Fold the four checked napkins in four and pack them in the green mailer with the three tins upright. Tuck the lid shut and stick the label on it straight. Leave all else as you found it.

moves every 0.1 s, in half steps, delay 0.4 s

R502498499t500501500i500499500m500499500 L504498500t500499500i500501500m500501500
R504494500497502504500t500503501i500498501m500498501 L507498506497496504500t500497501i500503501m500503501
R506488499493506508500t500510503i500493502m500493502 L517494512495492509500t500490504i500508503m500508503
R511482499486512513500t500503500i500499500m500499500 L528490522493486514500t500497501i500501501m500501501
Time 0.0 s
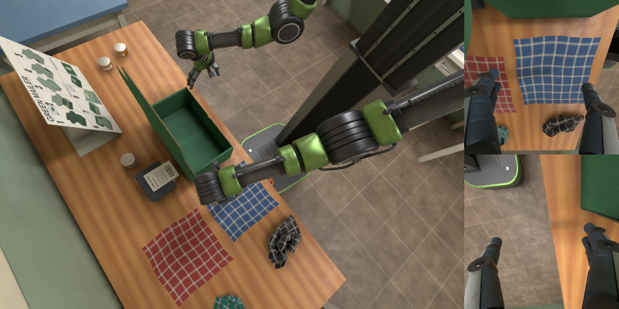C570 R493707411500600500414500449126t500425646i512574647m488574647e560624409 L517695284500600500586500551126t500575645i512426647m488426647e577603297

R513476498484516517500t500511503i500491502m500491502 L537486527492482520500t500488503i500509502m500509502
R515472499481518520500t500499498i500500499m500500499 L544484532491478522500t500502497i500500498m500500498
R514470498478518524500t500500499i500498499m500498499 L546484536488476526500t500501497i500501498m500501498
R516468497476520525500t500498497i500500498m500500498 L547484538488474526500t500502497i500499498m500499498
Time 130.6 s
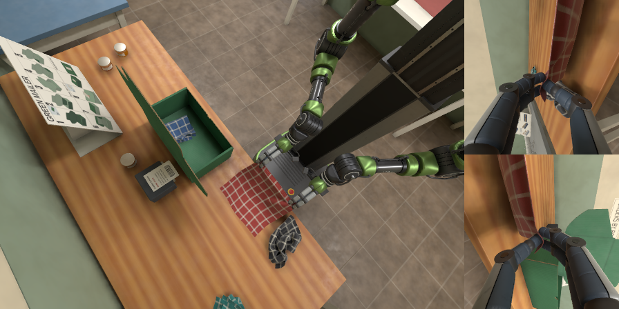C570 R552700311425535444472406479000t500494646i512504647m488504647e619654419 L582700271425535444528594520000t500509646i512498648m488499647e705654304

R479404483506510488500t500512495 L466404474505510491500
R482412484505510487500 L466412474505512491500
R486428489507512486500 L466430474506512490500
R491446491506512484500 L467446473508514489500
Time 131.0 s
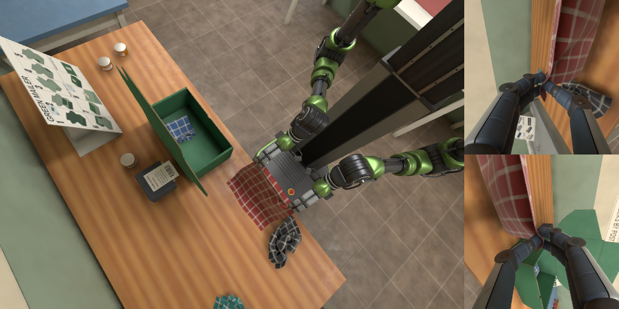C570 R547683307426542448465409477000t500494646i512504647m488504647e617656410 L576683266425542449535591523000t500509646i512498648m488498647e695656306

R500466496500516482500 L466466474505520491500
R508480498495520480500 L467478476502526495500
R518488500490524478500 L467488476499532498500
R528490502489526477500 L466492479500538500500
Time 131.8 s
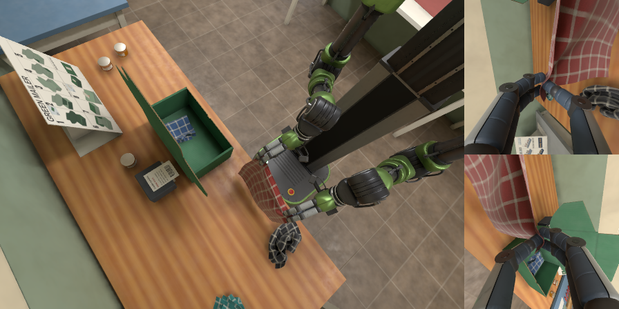C570 R547668305428557462443419486000t500494646i512504647m488504647e610659394 L564668258419550470547587517000t500509646i512498648m488498647e674659302

R537496498487532473500 L465498488500542500500
R537498498488532475500 L467498491500542500500
R537498494488534475500 L466498494500542500500
R538498491489534477500 L467498496500542500500
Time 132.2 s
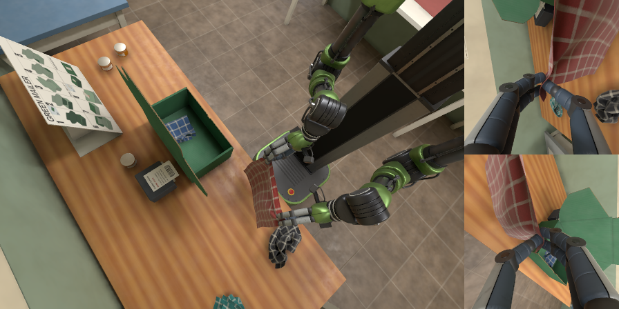C570 R553667305432566469430429504000t500494646i512504647m488504647e609659392 L557667255414550492550587505000t500509646i512498647m488498647e666658297

R539498488491534476500 L466498498500542500500
R538498486491534476500 L467498500500540500500
R537498485491534476500 L470498503500540500500
R534496484490534478500 L473498504498538501500
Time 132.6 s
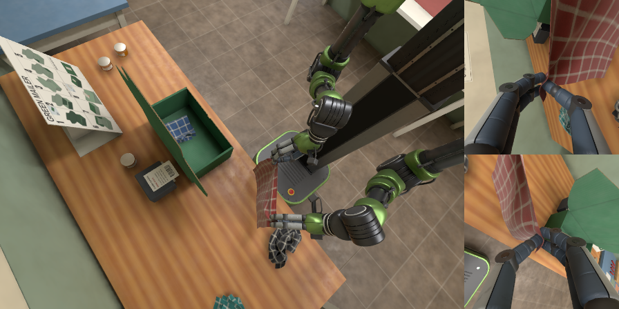C570 R559667304436573477423441523000t500494646i512504647m488504647e608659390 L551667254414550513550587492000t500509646i512498647m488498647e658657291

R534498479492534479500 L477498507498538501500
R535498477492536479500 L478498506500538500500
R535500472495538480500 L479500508500540500500
R536500468495538480500 L479500508500542500500
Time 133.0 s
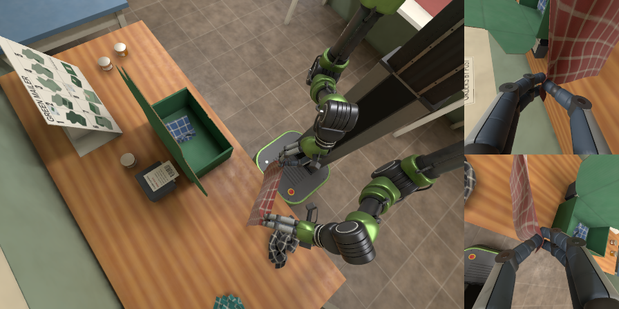C570 R565667301443581485422453541000t500494646i512504647m488504647e607659387 L546667255420550533546587481000t500509646i512498647m488498647e650654285

R535502466495538480500 L480502509500540500500
R535502466495538480500 L482502509500540500500
R532502469494534483500 L485502510500536500500
R529502473494532483500 L486500509500532500500
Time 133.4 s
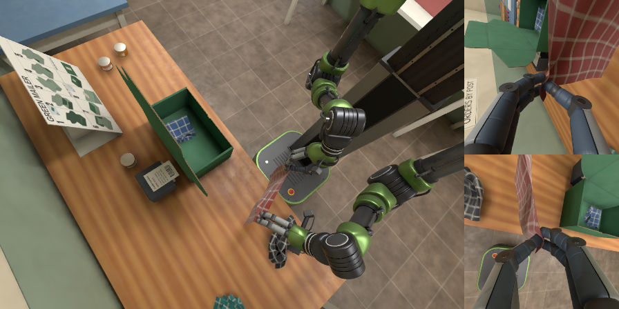C570 R571667297450587494428463559000t500494646i512504647m488504647e606658381 L542668256429550550541587471000t500509646i512498647m488498647e643651280

R525500477496526486500 L489502510500526500500
R520500482497520488500 L491500509500522500500
R515500489497512493500 L494500505498514501500
R508500494498506496500
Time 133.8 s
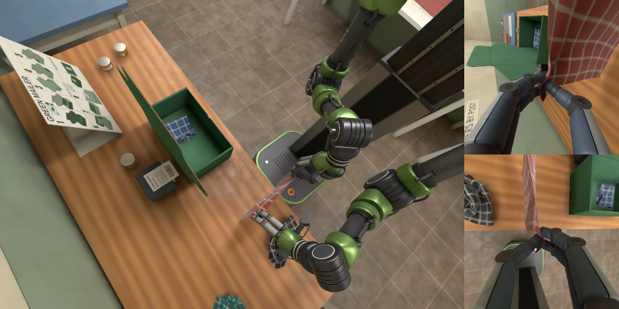C570 R576668291459591500438472574000t500494646i512504647m488504647e605658376 L540668258442550564534587463000t500509646i512498647m488498647e636646276

hold
hold
R502498504 L501498502500500500500
hold
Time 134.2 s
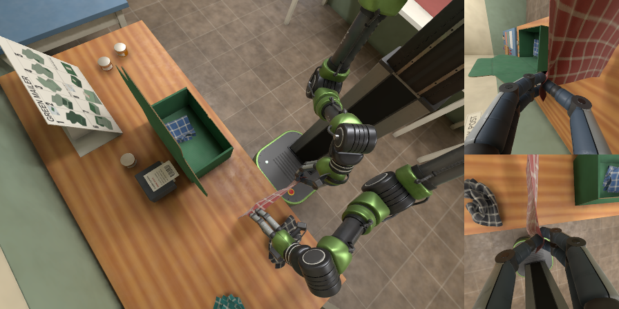C570 R579668289464593503444476580000t500494646i512504647m488504647e605657373 L538669259448550569530587460000t500509646i512498647m488498647e632644274

hold
hold
hold
hold
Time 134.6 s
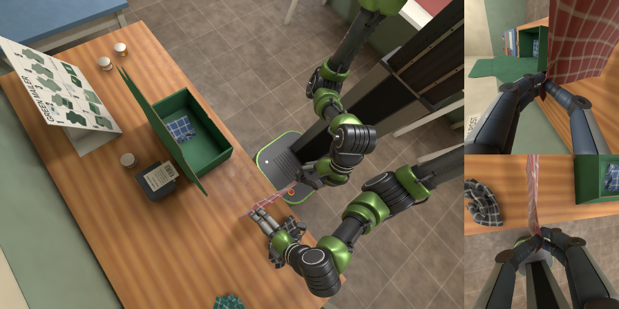C570 R579668289464593503444476580000t500494646i512504647m488504647e605657373 L538669259448550569530587460000t500509646i512498647m488498647e632644274

hold
hold
hold
hold
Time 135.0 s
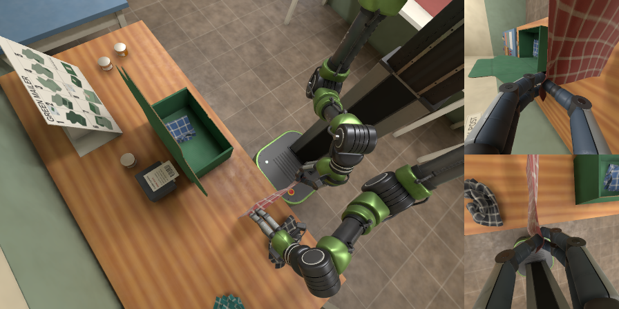C570 R579668289464593503444476580000t500494646i512504647m488504647e605657373 L538669259448550570530587460000t500509646i512498647m488498647e632644274

R495506509502500499500 L496506511
R489514519504502498500 L489514519
R482522528505502497500 L482522528
R476528533507502497500 L476526533
R475530536509502496500 L475530536
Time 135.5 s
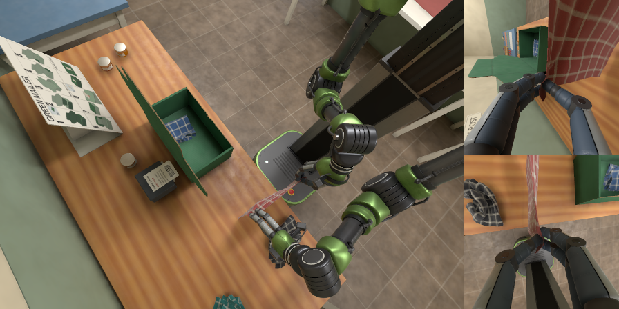C570 R578668289464593503444476580000t500494646i512504647m488504647e605657373 L538669259448550569530587460000t500509646i512498647m488498647e632644274

R473534537509502496500 L474532539
R475534536509502496500 L475534536
R477534535509502496500 L477534535
R477534535510502498500 L477534535
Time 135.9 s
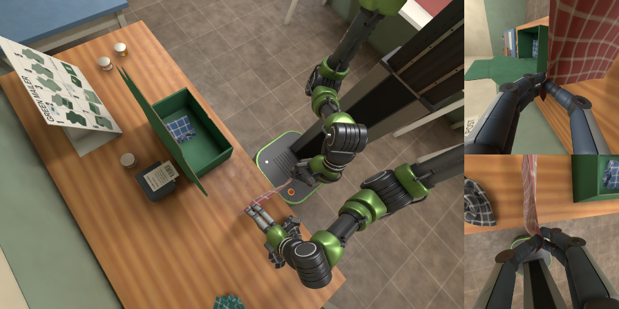C570 R575673294466594507445474579000t500494646i512504647m488503647e604658377 L535673264448550570530587460000t500509646i512498647m488498647e631644276

R477536535510502498500 L477534535
R476536533510502498500 L475536536
R476536533510502498500 L477536535
R476538533510502498500 L477536535
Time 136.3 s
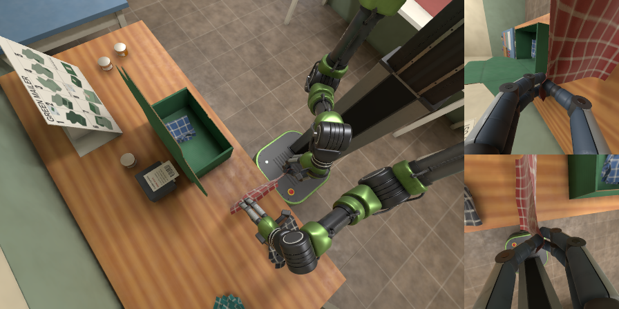C570 R571679299469594513445471578000t500494646i512504647m488503647e605658380 L531679269448550570530587460000t500509646i512498647m488498647e630644278

R478538533510502498500 L478536533
R478538533510502498500 L478538533
R477538531512502497500 L480540532
R478540533512502497500 L480540532
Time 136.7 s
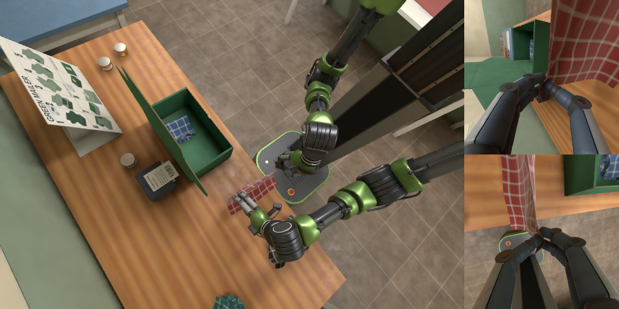C570 R566685305470594518445468577000t500494646i512504647m488503647e605658383 L526685275448550570530587460000t500509646i512498647m488498647e628644280

R478542533512502497500 L478540533
R480542532510502498500 L478540533
R479540530510502498500 L479540530
R481538529508500498500 L481538529
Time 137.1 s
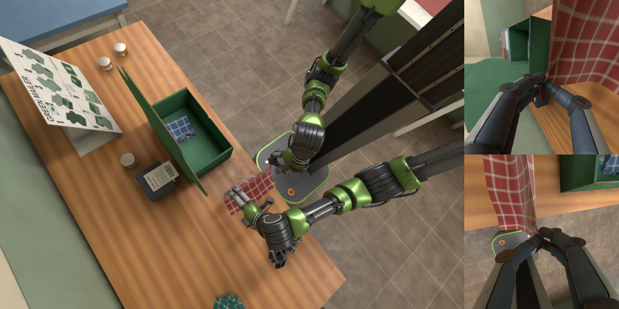C570 R562692310473593525445464576000t500494646i512504647m488503647e605659384 L522692280448550570530587460000t500509646i512498647m488498647e626643282

R483534526508500498500 L482534526
R486530522508500498500 L486528522
R490522516506502499500 L491522518
R494514512 L494512512
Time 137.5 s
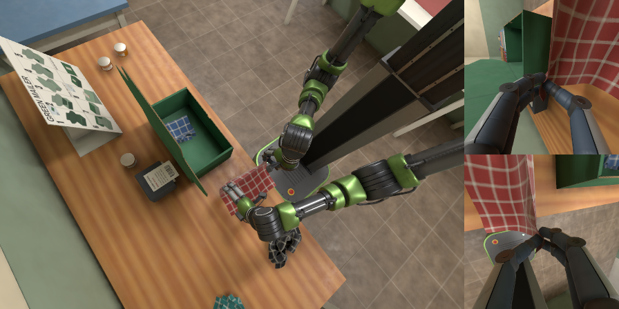C570 R559699315474592530446461574000t500494646i512504647m488503647e605659385 L519699286448550570530587460000t500509646i512498647m488498647e622641283

hold
L501500502
hold
hold
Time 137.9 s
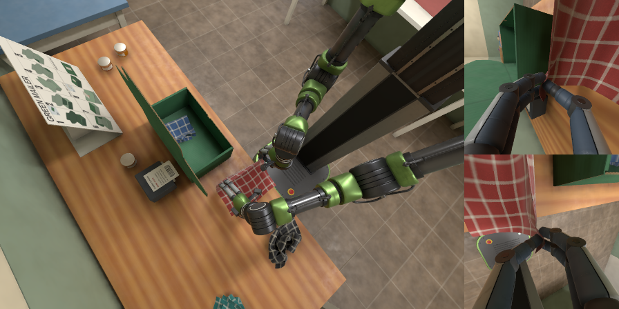C570 R556703319475591534446458573000t500494646i512504647m488503647e605659385 L516703289448550570530587460000t500509646i512498647m488498647e620639284

hold
hold
R502496499 L503498501
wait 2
R503498501
hold
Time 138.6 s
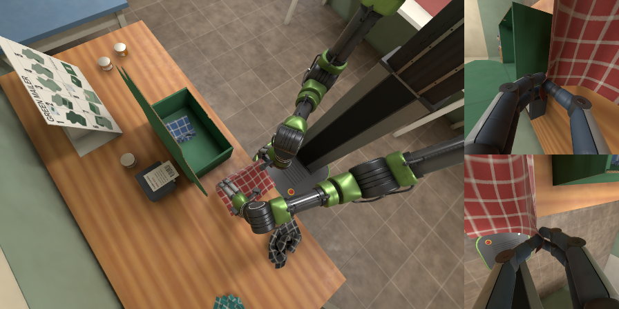C570 R556703319475591534446458573000t500494646i512504647m488503647e605659386 L516704289448550569530587460000t500509646i512498647m488498647e620639284

hold
R506504495503500501500 L506502495
R512510488 L510508489
R515516480504500503500 L513514481497500499500
R517518474 L513518476
R519520471504500503500 L516520473
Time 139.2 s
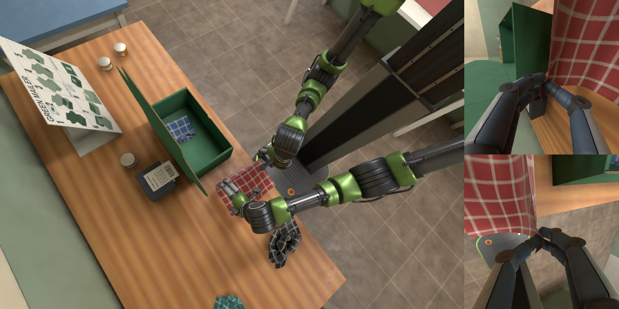C570 R556703319475591534446458573000t500494646i512504647m488503647e605659385 L516704289448550569530587460000t500509646i512498647m488498647e620639284

R520522468504500503500 L518522472497500499500
R522524467504500503500 L519524471496500497500
R522526467504500503500 L519524471
R523530469504500503500 L520526473496500497500
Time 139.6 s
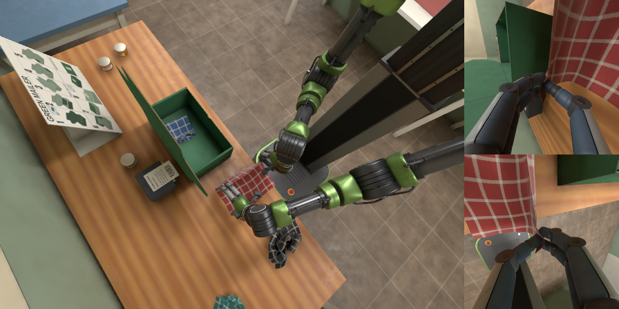C570 R559706315474590536446456572000t500494646i512504647m488503647e604658383 L518707285449551569530586459000t500509646i512498647m488498647e620639282

R524532467504500503500 L522528472496500497500
R526536466504500505500 L523530469494500496500
R528538465 L524532467493500494500
R527540463504500503500 L524534467491500495500
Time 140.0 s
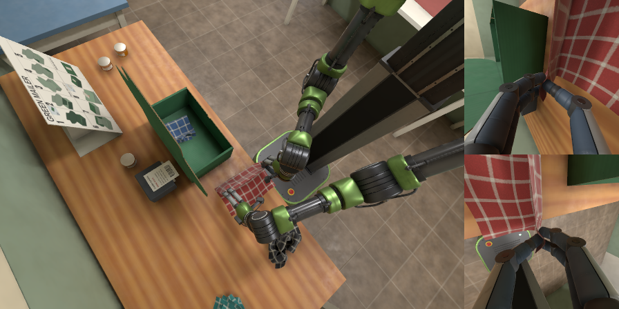C570 R562711309473588538447453571000t500494646i512504647m488503647e603658379 L521711280449553568531585458000t500509646i512498647m488498647e620638280

R528542465504500503500 L524536467491500495500
R526540466504500503500 L525534468493500494500
R523536469502498504500 L522530472493500494500
R521530475502498504500 L520524477494500496500
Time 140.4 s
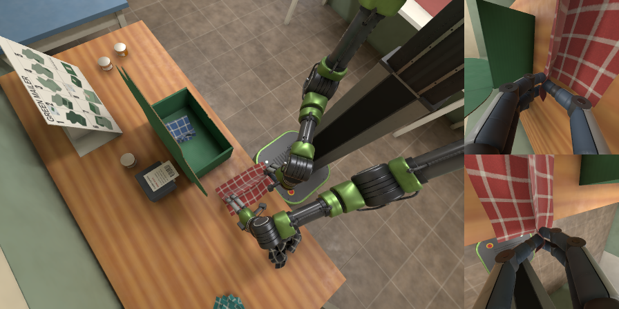C570 R566717303471587541448450570000t500494646i512504647m488503647e603657374 L525717275451556566533583455000t500509646i512498647m488498647e620638278

R517524481 L516520482494500496500
R510514489
R506506495500500500500
hold
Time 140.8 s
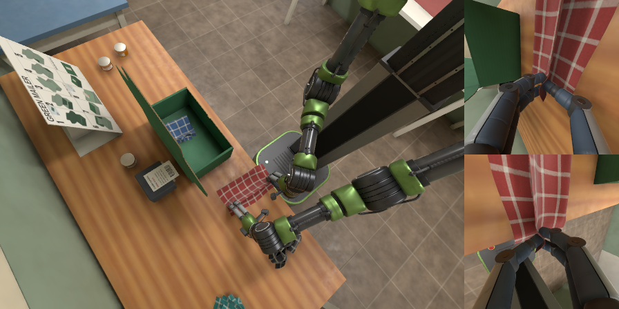C570 R570723298469585542449447568000t500494646i512504647m488503647e602656369 L528722269452560564536580452000t500509646i512498647m488498647e619636276

hold
hold
hold
hold
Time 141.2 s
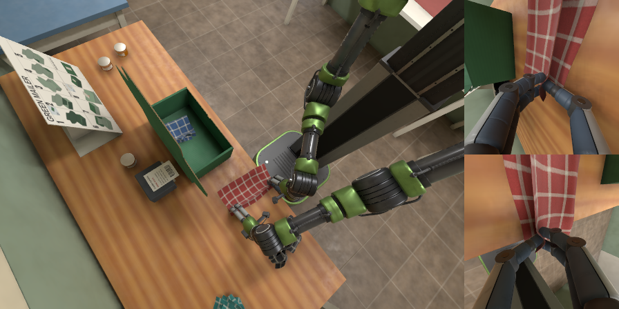C570 R571725296468585543449447568000t500494646i512504647m488503647e602656367 L529724268453562563537579450000t500509646i512498647m488498647e618635275

R499500503
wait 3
Ri500491496
Rt500507496i500494497m500495498 Lt500493497i500505497m500504497
Rt500500498i500501498m500502499 Lt500498499i500498499m500497499
Rt500495499i500505499m500506500 Lt500502499i500493499m500492499
Rt500494499i500506499m500507500 Lt500503500i500492500m500492500
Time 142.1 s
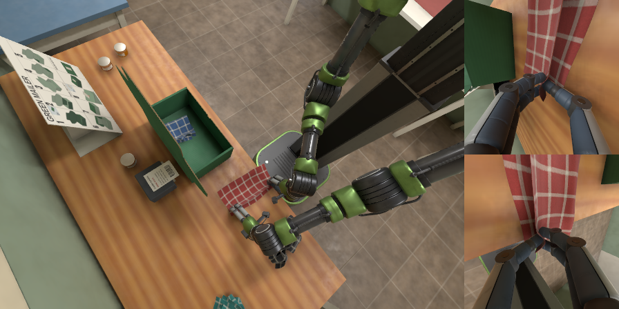C570 R571725296468585543449447568000t500494646i512504647m488503647e602656367 L529724268453562563537579450000t500509646i512498647m488498647e618635275

Ri500506500m500507500 Li500493500m500493500
Ri500503500m500503500 Li500496500m500497500
Li500499500
R501498502t500498500i500502500m500502500 Lt500502500i500498500m500498500
hold
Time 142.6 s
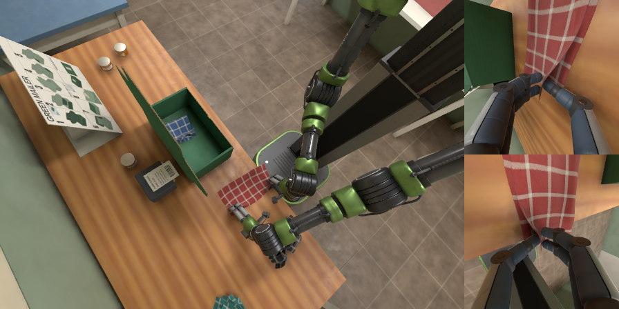C570 R571725296468585543449447568003t500489645i512509646m488509646e602656367 L529724268453562563537579450004t500511645i512491647m488490647e618635275

R503498501t500497500i500504500m500504500 L504496503t500504500i500496500m500496500
R503496501m500503500 Li500497500
L503496501
hold
Rt500497500i500502500m500502500 Lt500502500i500498500m500498500
R502498499 L503496501t500502500i500498500m500498500
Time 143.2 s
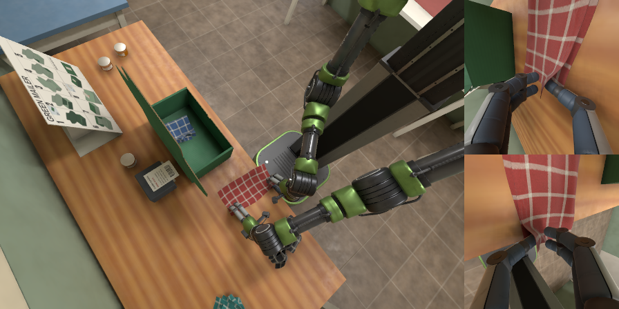C570 R571725296468585543449447568011t500485645i512514646m488514646e602656367 L529724268453562563537579450011t500515646i512486647m488486646e618636275

L504496500
R506496495 L507494497
R510494489 L510494493
R516492482 L514492487
R519490475 L517490481
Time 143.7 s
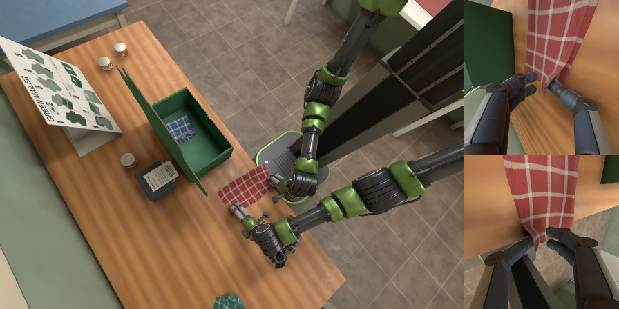C570 R571725296468585543449447568016t500483645i512516646m488516646e602656367 L529724268453562563536579450016t500517646i512484647m488484647e619636275

R520488477 L522490476
R517484481t500499500i500502500m500502500 L524486471t500501500i500499500m500499500
R512480492497498499500 L527480467
R512472501493494499500t500498500i500503500m500502500 L528472467t500502500i500498500m500498500
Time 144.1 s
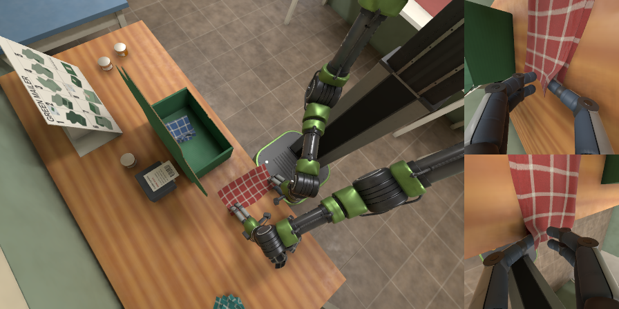C570 R572724294468585543449447568017t500482645i512516646m488516646e602655365 L531723266453562563537579450017t500517646i512484647m488484647e621637275

R514464511488488497500 L533462462t500502500i500498500m500498500
R517456516480482496500t500498500i500502500m500502500 L534452460t500503500i500497500m500497500
R520452519478478495500 L535446457t500502500
R521450521478478495500t500498500i500502500m500503500 L535444457t500502500i500497500m500497500
